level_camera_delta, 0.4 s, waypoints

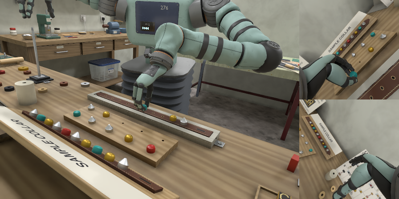R -346 23 703, 0 100 0, -34 0 -94, 81, tips 13 -10 103, 18 89 104, 3 90 105. L -3 235 515, 0 100 -1, 57 1 82, 13, tips 13 -24 105, 20 -51 105, 5 -49 106. Camera 299, 2 39 92, 100 -6 0

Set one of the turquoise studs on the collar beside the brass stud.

R501500500500500500500 L556504522501500500488t500486496i499507498m500507497
